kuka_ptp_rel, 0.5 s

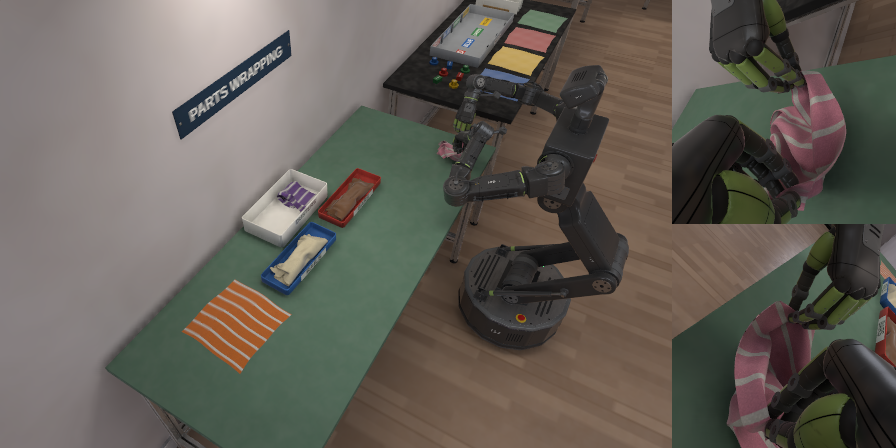R joints 68 43 -56 95 105 -84 -52, 456 -133 99, 3 4 -100, -18 98 3, 0, tips 15 38 125, 22 50 126, 4 49 126, -13 47 121, -28 49 109. L joints 74 32 -71 125 57 -78 44, 404 1 100, 5 -2 -100, -70 71 -4, 0, tips 16 -42 122, 20 -57 125, 4 -56 124, -12 -52 122, -28 -54 109. Torso joints 344. Base. Camera -4 1684 1407, 37 -58 -73, -85 -53 -1

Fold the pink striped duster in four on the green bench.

R: PTP_REL {A1 2.39, A2 4.05, A3 0.26, A4 9.38, A5 -6.17, A6 6.98, A7 18.45}
R: GRIP(0.5)
L: PTP_REL {A1 3.21, A2 2.79, A3 2.78, A4 0.44, A5 3.59, A6 -1.15, A7 -3.12}
L: GRIP(0.2)
